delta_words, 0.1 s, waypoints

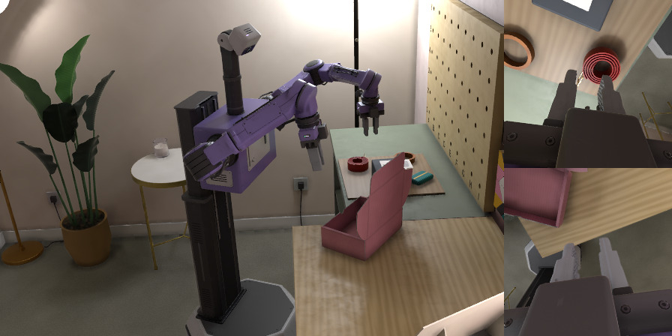R 131 715 1535, 17 98 -5, -24 -1 -97, 28. L 394 874 2141, 2 100 6, -99 3 -15, 28. Base. Camera 1063, -4 42 91, 100 8 0

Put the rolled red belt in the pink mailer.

R near 1 tipaway 0 L left 4 down 87 away 95 tipaway 6 cw 14 tipleft 2 B500500501
